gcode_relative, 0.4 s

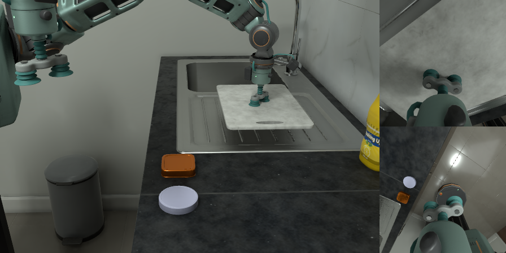R 534 24 1164, 0 0 -100, 0 -100 0, 40. L 451 684 917, 0 0 -100, 0 -100 0, 0. Camera 1021 -206 1325, -62 66 -42, 73 69 0

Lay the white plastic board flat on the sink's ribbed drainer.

T1 G91 G1 X-0.1 Y-0.7 Z0.0
T2 G91 G1 X-16.1 Y21.6 Z-40.4
